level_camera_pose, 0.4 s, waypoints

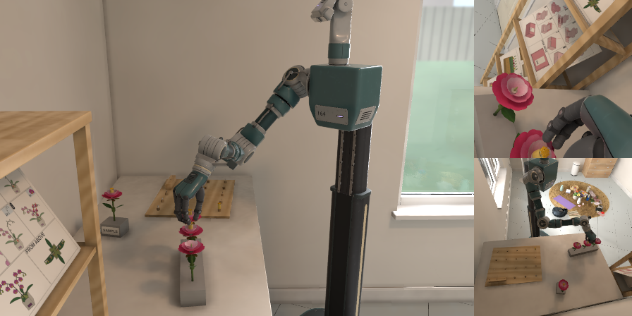R -138 532 1182, -3 100 -1, -66 -2 -75, 20, tips 15 29 125, 23 64 125, 6 65 125, -10 40 66, -21 39 59. Base. Camera 727, 0 28 96, 100 0 0
R465633545497600499434498425020t500500500i500500500m500500500r500500500l500500500 B500500500

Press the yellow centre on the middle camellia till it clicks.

R466632549499600500434499425020
